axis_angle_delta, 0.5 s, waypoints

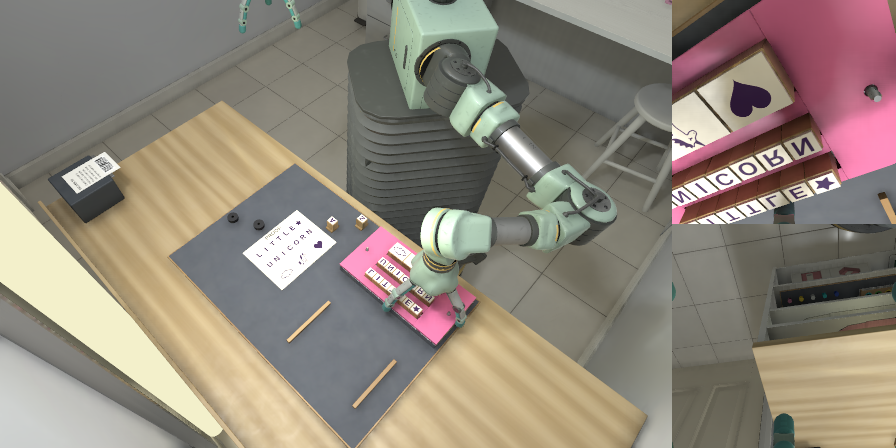R 423 -158 236, 0 0 -100, 0 100 0, 142, tips 0 -82 147, 71 41 147, -71 41 147. L 156 588 38, 0 -1 -100, -63 77 -1, 142, tips 0 84 144, 76 -43 144, -74 -42 145. Base. Camera 383 967 882, -6 -57 -82, -99 13 -1

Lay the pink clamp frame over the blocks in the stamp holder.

right position: 0.0 0.0 0.0; rotation: 0.56 -0.78 -0.27 0.1
left position: 0.0 0.0 -0.2; rotation: 0.60 0.30 -0.74 0.6; thumb: 0.0 0.5 -0.4; index: 0.4 -0.2 -0.3; middle: -0.5 -0.3 -0.4
